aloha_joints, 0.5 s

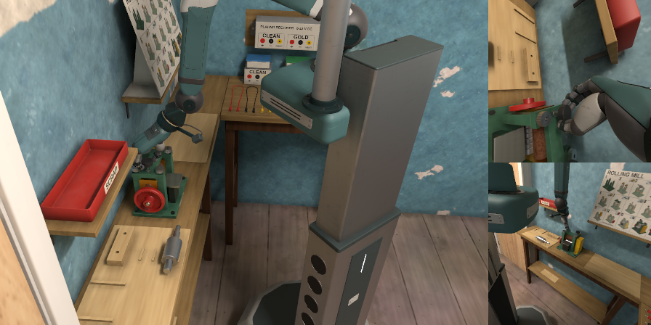R joints -60 55 118 -35 -34, 323 441 189, 38 -2 -93, 6 100 0, 28, tips 12 23 124, 25 65 125, 7 67 126. Torso joints 936. Base. Camera -622 808 890, 65 -49 -58, -59 -81 2
[-1.045, 0.956, 2.054, -0.609, -0.597, 0.29, 0.012, 0.023, 0.124, 0.025, 0.065, 0.125, 0.007, 0.067, 0.126, 0.936, 0.000, 0.000, 0.000]

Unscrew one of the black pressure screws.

[-1.043, 0.956, 2.054, -0.608, -0.599, 0.41, 0.015, 0.020, 0.125, 0.024, 0.074, 0.126, 0.007, 0.075, 0.125, 0.936, 0.000, 0.000, 0.000]
